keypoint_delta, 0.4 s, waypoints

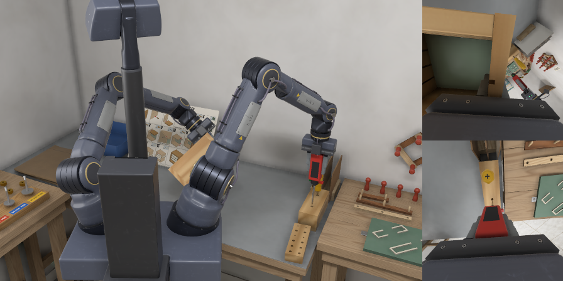R 375 784 1393, -1 100 -2, 90 0 -45, 42. L 27 789 1560, 69 64 -34, 72 -58 37, 15. Base. Camera 1019, 0 43 90, 100 0 0

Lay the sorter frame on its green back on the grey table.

R499499501510501495492501504 L497510539428574531448542532 B500500500
